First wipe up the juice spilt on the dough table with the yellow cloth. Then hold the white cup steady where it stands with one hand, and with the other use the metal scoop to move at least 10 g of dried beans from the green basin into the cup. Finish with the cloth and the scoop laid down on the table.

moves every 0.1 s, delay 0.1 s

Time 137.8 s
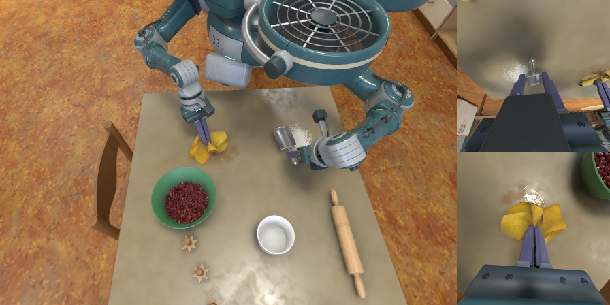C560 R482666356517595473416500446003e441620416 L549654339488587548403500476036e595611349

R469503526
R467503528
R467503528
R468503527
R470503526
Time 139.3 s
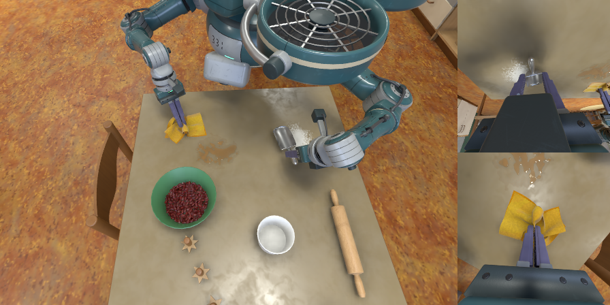C560 R462666373516595474416500446003e427621437 L548654340488587548403500476036e595611349

R524502477
R523502478
R522502478
R522502478
R518502481
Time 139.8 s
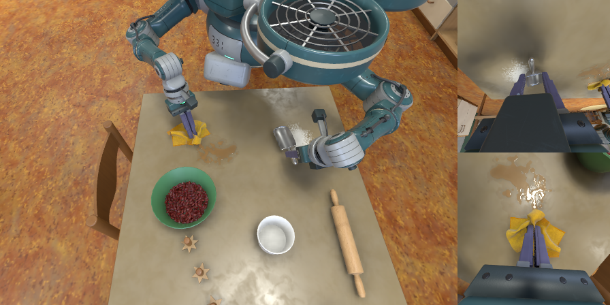C560 R472666361516595475416500446003e434620424 L548654339488587548403500476036e595611349

R513502486
R508502489
R507502490
R506502490
R506502490
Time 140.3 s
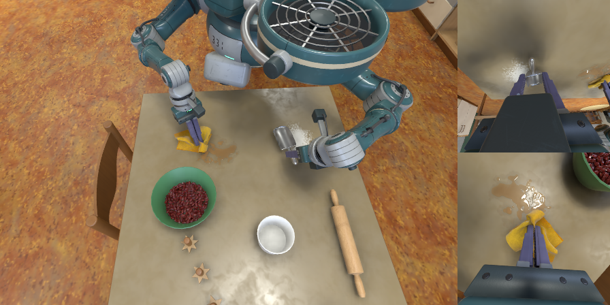C560 R477666355516595475416500446003e439619418 L548654339488587548403500476036e595611349

R505502490
R504502490
R503502489
R503502489
R502502488
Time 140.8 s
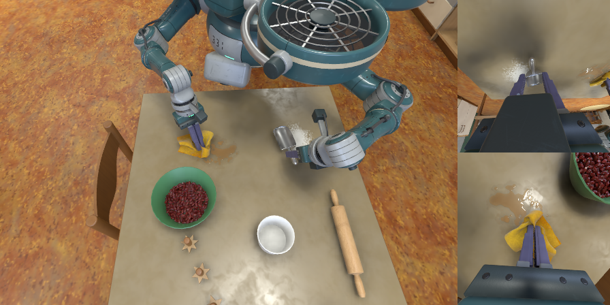C560 R478666350516595475416500446003e442618414 L548654339488587548403500476036e595611349

R502502489
R503502489
R504502489
R505502489
R506502490
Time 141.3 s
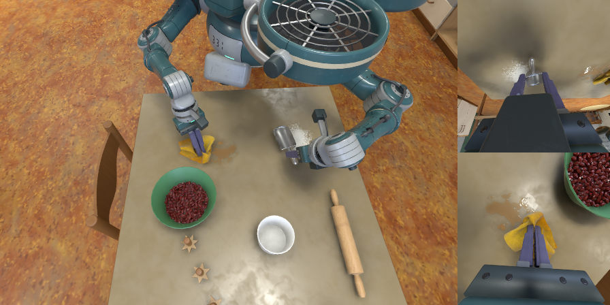C560 R479666345516595475416500446003e446617411 L548654339488587548403500476036e595611349

R507502491
R507502492
R509502493
R510502495
R512502497
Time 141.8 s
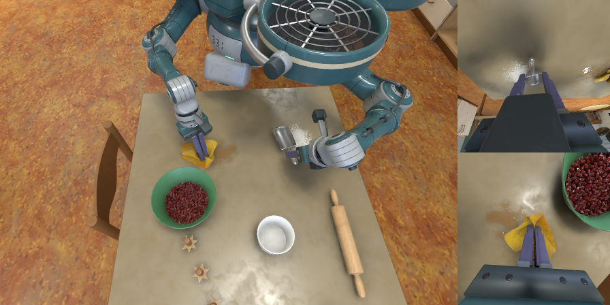C560 R482666342516595474416500446003e450616408 L548654339488587548403500476036e595611349

R512502499
R513502500
R513502501
R513502501
R513502502
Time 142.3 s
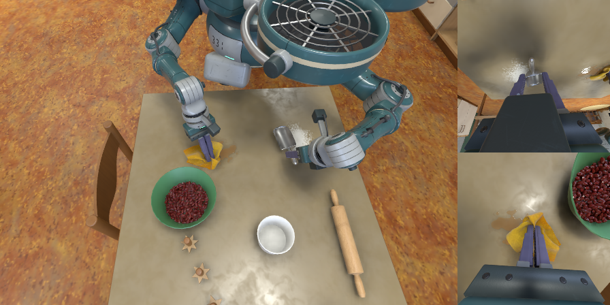C560 R486666341516595474416499446003e453616406 L548654339488587548403500476036e595611349

R510502502
hold
hold
hold
R505503501
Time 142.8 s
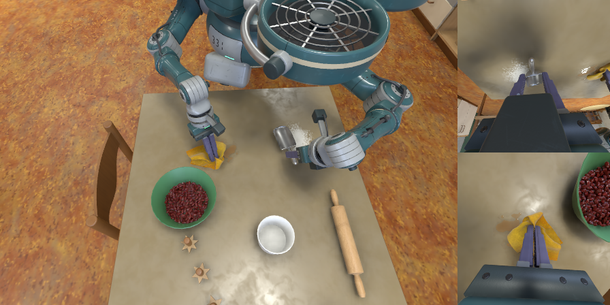C560 R489666341516595474416499446003e454616406 L548654339488587548403500476036e595611349

R509503502
R512502503
R513503504
R513503504
R512502504
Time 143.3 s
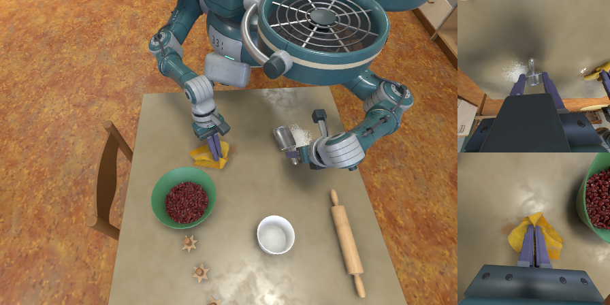C560 R492666341516595474416499446003e455616405 L548654339488587548403500476036e595611349

R513502504
R513503504
R512503505
R511503506
R511502508
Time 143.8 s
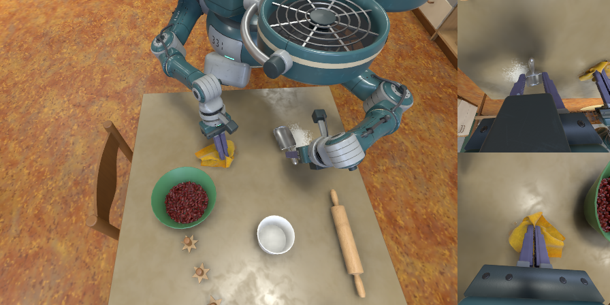C560 R497666342516595474416499446003e457616404 L548654339488587548403500476036e595611349

R510503509
R509503509
R508503510
R508503511
R508503511
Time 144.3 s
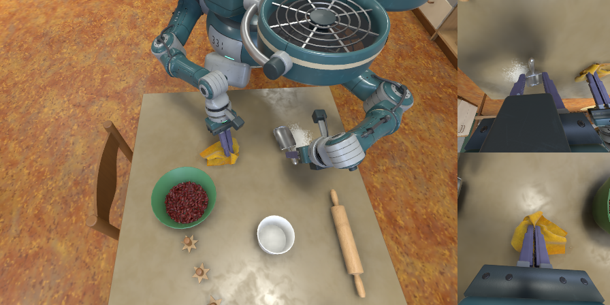C560 R501666345516595473416499446003e457617405 L548654339488587548403500476036e595611349

R507503511
R507503511
R505503511
R501503511
R497503509
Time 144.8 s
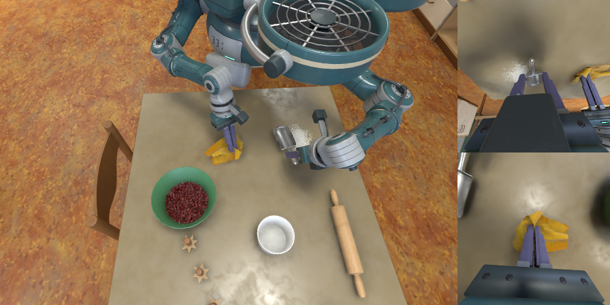C560 R504666349516595473416499446003e456618405 L548654339488587548403500476036e595611349

R493503506
R490503503
R488503500
R488503497
R488503495
